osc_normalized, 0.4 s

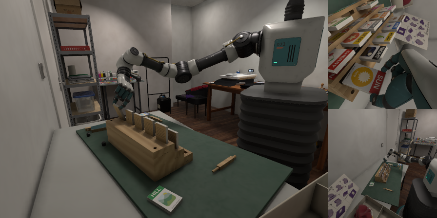R 519 -557 195, 58 -17 -80, 16 98 -10, 34, tips 16 13 124, 15 79 125, 6 45 62, -10 43 56, -22 42 51. Base. Camera 955 73 387, -74 -61 -29, -63 77 -4

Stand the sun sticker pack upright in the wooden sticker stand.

[-0.057, -0.026, -0.026, 0.114, -0.024, -0.041, 0.61, 0.000, 0.000, 0.000, 0.000, 0.000, 0.000, 0.000, 0.000, 0.000, 0.000, 0.000, 0.000, 0.000, 0.000, 0.000, 0.000, 0.000, 0.000]
